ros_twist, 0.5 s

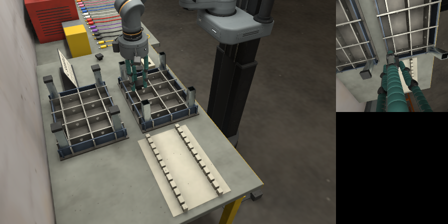R 590 247 191, 0 0 -100, -86 -51 0, 40. Base. Camera 808 994 783, -30 -65 -70, -91 42 0

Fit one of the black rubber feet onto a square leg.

twist: {linear: {x: -0.016, y: 0.112, z: -0.028}, angular: {x: 0.00, y: -0.01, z: 0.03}}
gripper: {position: 0.030}
cmd_vel: {linear: {x: 0.000, y: 0.000}, angular: {z: 0.000}}
